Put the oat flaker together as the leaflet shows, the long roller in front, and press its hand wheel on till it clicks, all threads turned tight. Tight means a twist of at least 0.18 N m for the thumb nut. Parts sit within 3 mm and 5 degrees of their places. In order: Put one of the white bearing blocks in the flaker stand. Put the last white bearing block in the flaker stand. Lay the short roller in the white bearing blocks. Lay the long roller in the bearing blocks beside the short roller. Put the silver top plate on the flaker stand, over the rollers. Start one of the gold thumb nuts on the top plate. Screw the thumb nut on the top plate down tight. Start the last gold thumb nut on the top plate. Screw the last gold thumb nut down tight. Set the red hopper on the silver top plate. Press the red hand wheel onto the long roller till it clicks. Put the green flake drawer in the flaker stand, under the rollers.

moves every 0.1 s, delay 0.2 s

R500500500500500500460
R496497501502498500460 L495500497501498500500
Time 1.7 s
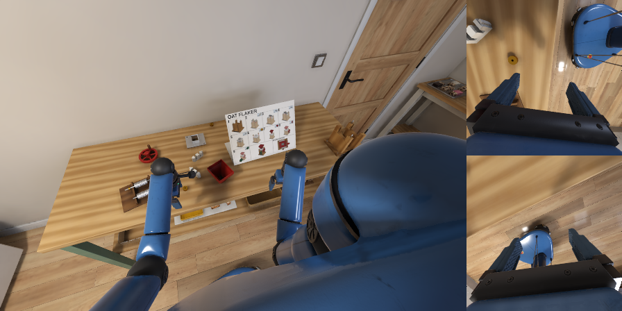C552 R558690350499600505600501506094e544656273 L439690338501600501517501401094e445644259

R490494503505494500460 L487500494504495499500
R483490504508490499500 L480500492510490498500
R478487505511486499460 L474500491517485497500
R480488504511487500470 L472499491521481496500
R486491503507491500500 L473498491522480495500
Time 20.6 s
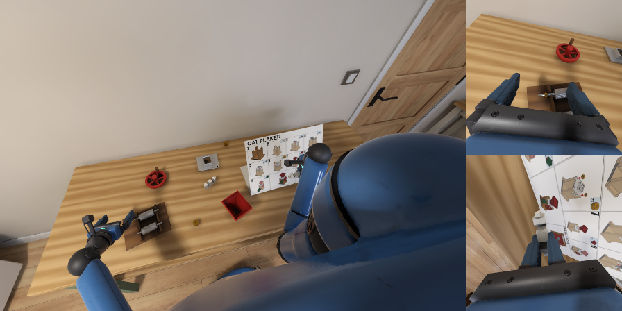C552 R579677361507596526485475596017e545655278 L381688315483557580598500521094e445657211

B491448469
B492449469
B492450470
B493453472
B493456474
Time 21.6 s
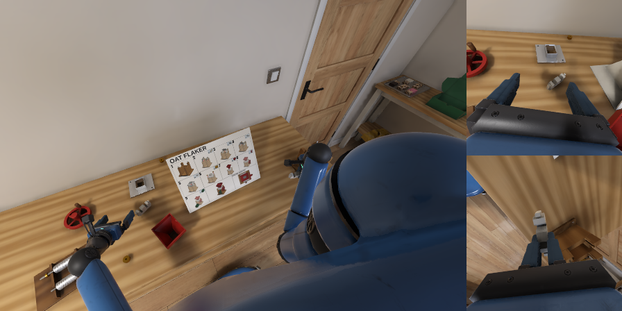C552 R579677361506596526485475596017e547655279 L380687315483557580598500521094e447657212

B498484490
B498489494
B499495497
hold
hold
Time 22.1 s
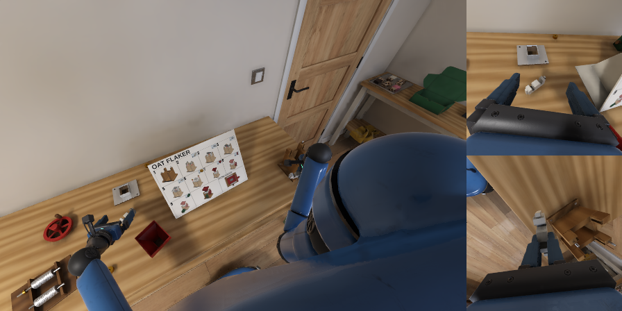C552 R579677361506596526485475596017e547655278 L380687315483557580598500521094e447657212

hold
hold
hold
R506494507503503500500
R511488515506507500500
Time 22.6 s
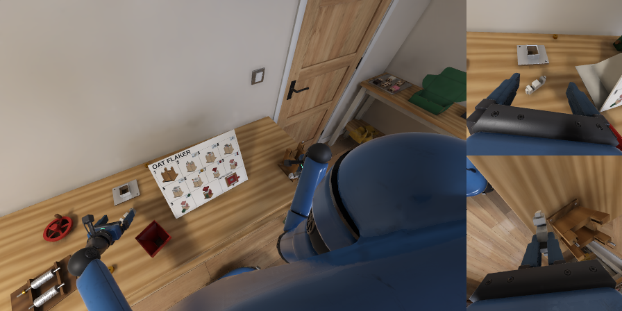C552 R579677361507596526485475596017e548655279 L381688315483557580598500521094e448657213

R514483521513513500500
R516480525519519500500
R517479527520522503500
R518479528519524506500
R519481528514525510500
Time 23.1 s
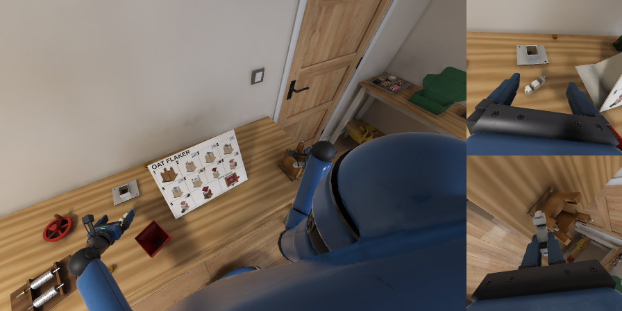C552 R586669371514589544507455589017e549655280 L381688315483557580598500521094e448657212

R519485529507525514500
R518491528498524517500
R516497527491522518500
R514502524486520518500
R511506521482518517500
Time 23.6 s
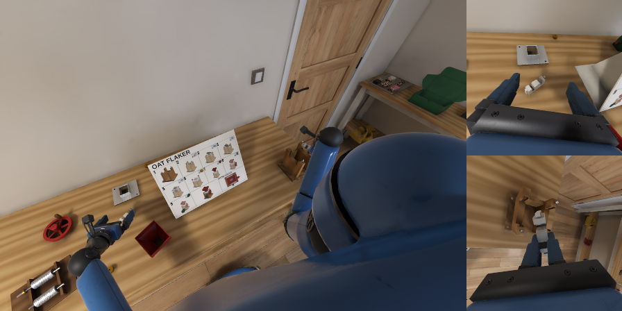C552 R596662387516587547556453568017e556651293 L381687315483557580598500521094e448657213

R509508518480517515500
R508508516481516513500
R508509515485512509500
R507511514491507505500
R504513509496503502500
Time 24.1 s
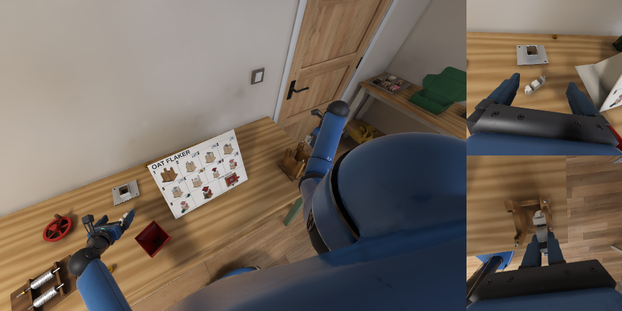C552 R602666399498600509586497551017e570630323 L381688315483557580598500521094e448657212

R501512503
R500507500
hold
hold
hold
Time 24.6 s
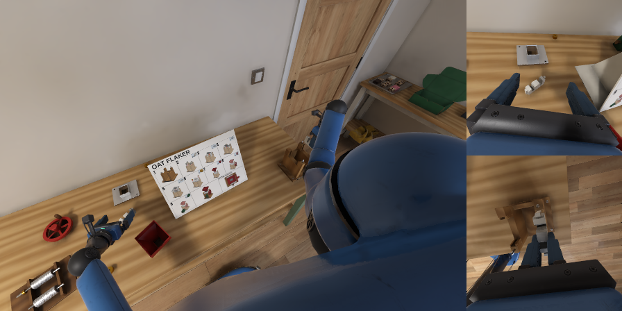C552 R603671401496600506587500549017e571626326 L381688315483557580598500521094e448657213

hold
hold
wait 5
R500506498494500497500
R500511496488501493500
R499511497490501494500
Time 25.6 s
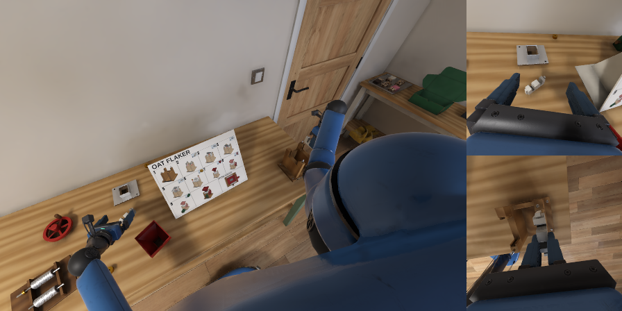C552 R603672401497600505587500549017e571626326 L381688315483557580598500521094e448657213

R499508498495500497500
R499507500
R500505501501500500500
R500503502502500501500
R499504502503500502500
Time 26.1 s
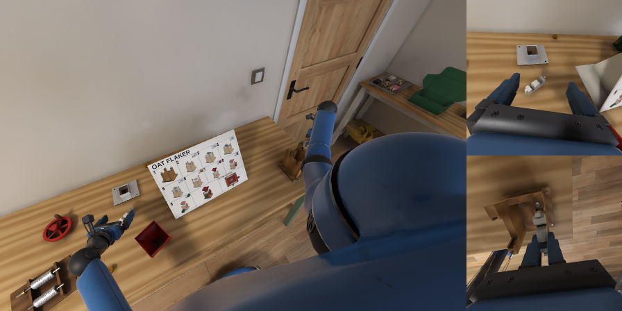C552 R603677400504600493587500549017e570622330 L381688315483557580598500521094e448657212

R499505501506500503500
R500507500508500504500
R500510500508500504500
R500512499506500503500
R500513499
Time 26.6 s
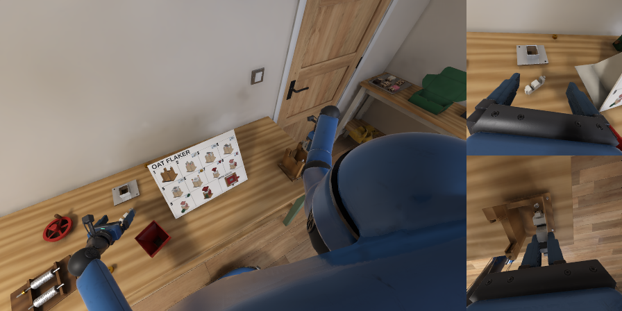C552 R602681401498600504587500549017e570627326 L381687316483557580598500521094e448657213

R500514499
R500511499
R500507499
hold
hold
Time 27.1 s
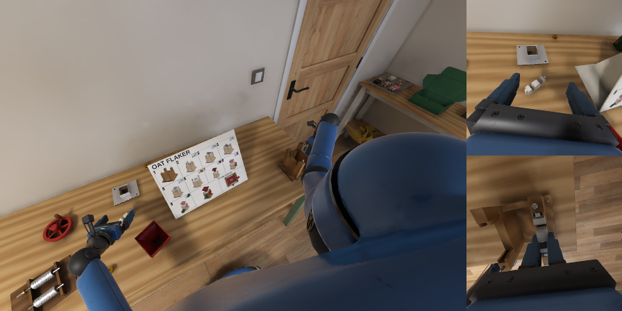C552 R603687400497600506587500549017e570629324 L381688315483557580598500521094e448657212

hold
hold
R500500500500500501513 L500500500500500500460
L500500500500500500460
R500500500500500500500 L500500500500500500460
L500499500500500500460
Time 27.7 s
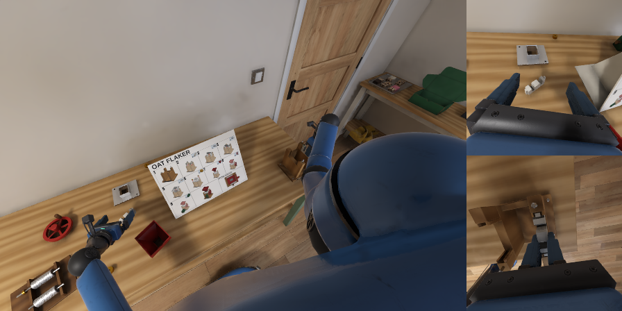C552 R603687400496600506587500549017e571629324 L381688315483557580598500521094e448657213

L500499500500500500462
hold
hold
hold
R500498500 L499501500500501500500
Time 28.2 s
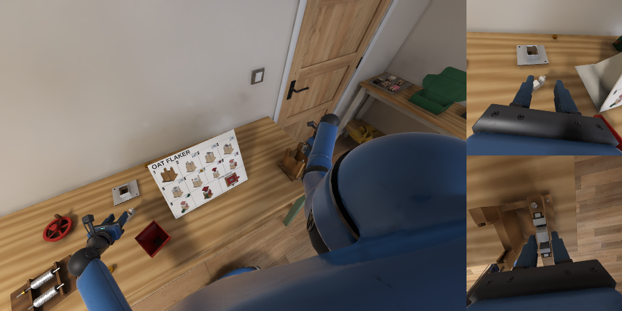C552 R603688400496600506587500549030e571629324 L381687315483557580598500521040e448657213

R500490499 L496504502500504498500
R500480499 L493508504499509497500
R498470498 L490512505498518498500
R494465497501500500500 L488514506497527499500
R483473495508500499500 L487513506497530501500
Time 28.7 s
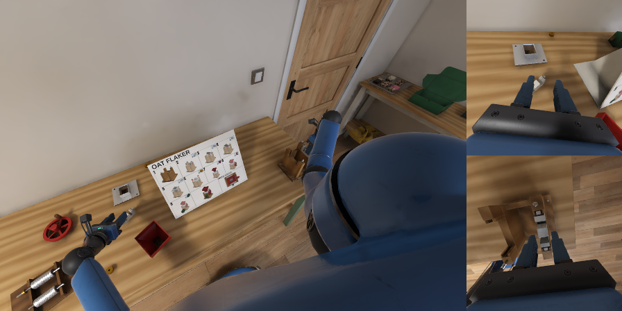C552 R602681400496600506587500549030e570629324 L379690317493558581599497510040e444657216

R473484494517501498500 L488512504498529503500
R467489493523503499500 L490511503499527503500
R463488492528505501500 L491509502499523503500
R459487491529506504500 L493507501498515502500
R455486490529506508500 L495505501498508500500
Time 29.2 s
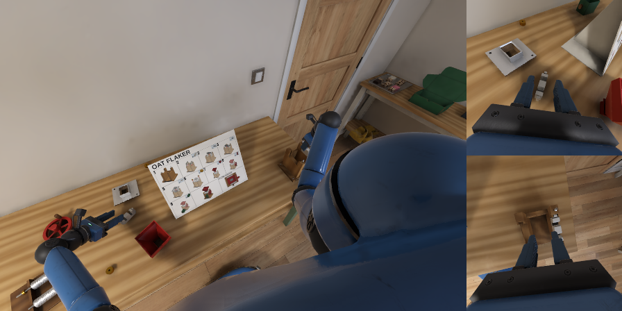C552 R588669397499592539589483542030e560645305 L372698320535562571589501455040e417648234

R452485489527505513500 L497503501499503500500
R449484488523504518500
R452485487517503519500
R459488488512501517500
R470492491507499511500
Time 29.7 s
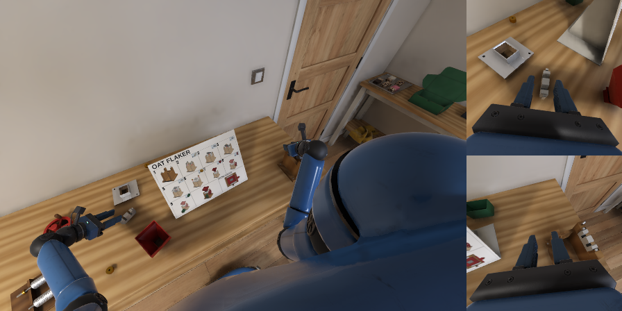C552 R565661391487566574596489527030e549655282 L370699320540563567586500449040e412645237

R482495494503498505500
R491498498501498502500
R497500500
hold
hold
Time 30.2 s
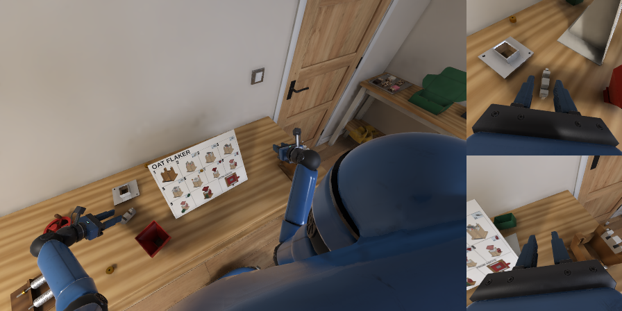C552 R553658387477557579596500528030e544656271 L371699320540563567586500449040e412645237

hold
hold
hold
L500499499
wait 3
L503505503
L507511506
L510514508
